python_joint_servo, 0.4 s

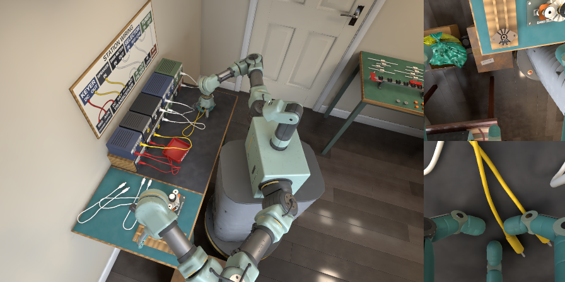R joints 98 100 -114 124 107 -93 139, 265 -495 3, 0 0 -100, 6 -100 0, 24, tips 0 -20 133, 18 10 133, -18 10 133. L joints 121 48 -93 97 -118 136 -89, 458 281 310, 0 0 -100, 0 -100 0, 142, tips 0 82 147, 71 -41 147, -71 -41 147. Torso joints 260. Base. Camera 352 508 1190, -8 -55 -83, -100 6 5
right.servo_j([1.711, 1.748, -1.990, 2.160, 1.868, -1.615, 2.429])
right.gripper.move(0.024)
right.move_thumb(0.000, -0.020, 0.133)
right.move_index(0.018, 0.010, 0.133)
right.move_middle(-0.018, 0.010, 0.133)
left.servo_j([2.104, 0.845, -1.626, 1.692, -2.058, 2.371, -1.562])
left.gripper.move(0.142)
left.move_thumb(0.000, 0.082, 0.147)
left.move_index(0.071, -0.041, 0.147)
left.move_middle(-0.071, -0.041, 0.147)
torso.move(0.260)
base.move(0.000, 0.000, 0.000)

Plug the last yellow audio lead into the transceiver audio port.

right.servo_j([1.731, 1.775, -1.788, 2.179, 2.100, -1.862, 2.370])
right.move_thumb(0.000, -0.021, 0.133)
right.move_index(0.017, 0.010, 0.133)
right.move_middle(-0.017, 0.010, 0.133)
left.servo_j([2.103, 0.844, -1.626, 1.691, -2.058, 2.371, -1.562])
